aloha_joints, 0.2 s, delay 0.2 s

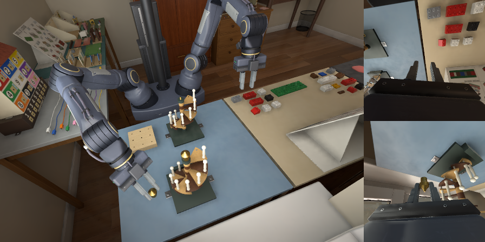R joints 24 46 43 68 -38 48 -19, 687 -194 850, 50 34 -80, -56 83 0, 25. L joints 36 3 37 99 -21 69 -6, 425 289 923, 19 -4 -98, 20 98 0, 32. Torso joints 329. Base. Camera 919 -126 1363, -67 16 -72, 32 94 -9
[0.621, 0.048, 0.648, 1.720, -0.365, 1.205, -0.113, 0.29, 0.420, 0.805, 0.755, 1.185, -0.670, 0.830, -0.335, 0.22, 0.329, 0.000, 0.000, 0.000]

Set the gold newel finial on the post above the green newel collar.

[0.621, 0.048, 0.648, 1.720, -0.365, 1.204, -0.112, 0.29, 0.437, 0.599, 0.827, 1.466, -0.628, 0.802, -0.232, 0.00, 0.329, 0.000, 0.000, 0.000]
